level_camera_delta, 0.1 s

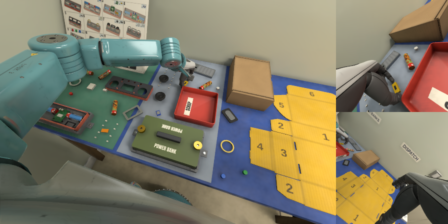R 500 157 1, 0 100 0, 31 0 95, 96, tips 15 -12 123, 21 106 124, 4 106 125. L 79 452 455, 0 100 1, -59 0 -81, 21, tips 16 -22 125, 15 -73 125, 6 -44 74. Base. Head 18 57. Camera 469, 0 84 54, 100 0 0

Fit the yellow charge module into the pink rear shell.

L500503500500500500499t500500500m500500500 B500500500
